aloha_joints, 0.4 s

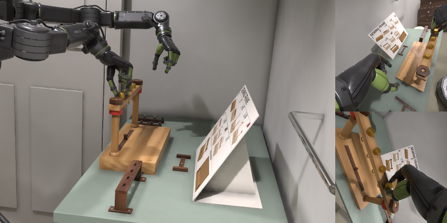R joints 81 11 -87 96 40 -84 46, 527 34 231, 20 -32 -92, 85 53 0, 8, tips 15 30 124, 15 62 126, 7 45 63, -10 43 56, -22 42 51. L joints 84 45 -75 38 118 -80 -42, 601 361 269, -21 -26 -94, -78 63 0, 37, tips 15 -11 124, 15 -82 125, 6 -44 74, -10 -40 66, -21 -39 59. Torso joints 461. Base. Camera 867 -1336 547, -13 96 -25, 99 15 7
[1.466, 0.778, -1.310, 0.658, 2.060, -1.391, -0.740, 0.38, 0.015, -0.011, 0.124, 0.015, -0.082, 0.125, 0.006, -0.044, 0.074, -0.010, -0.040, 0.066, -0.021, -0.039, 0.059, 1.416, 0.197, -1.520, 1.668, 0.691, -1.461, 0.802, 0.08, 0.015, 0.030, 0.124, 0.015, 0.062, 0.126, 0.007, 0.045, 0.063, -0.010, 0.043, 0.056, -0.022, 0.042, 0.051, 0.461, 0.000, 0.000, 0.000]

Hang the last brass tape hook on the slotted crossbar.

[1.466, 0.775, -1.310, 0.653, 2.060, -1.392, -0.742, 0.38, 0.015, -0.011, 0.124, 0.015, -0.082, 0.125, 0.006, -0.044, 0.074, -0.010, -0.040, 0.066, -0.021, -0.040, 0.059, 1.405, 0.195, -1.526, 1.664, 0.679, -1.454, 0.806, 0.00, 0.017, 0.047, 0.118, 0.018, 0.042, 0.119, 0.007, 0.045, 0.063, -0.011, 0.042, 0.056, -0.021, 0.042, 0.051, 0.461, 0.000, 0.000, 0.000]
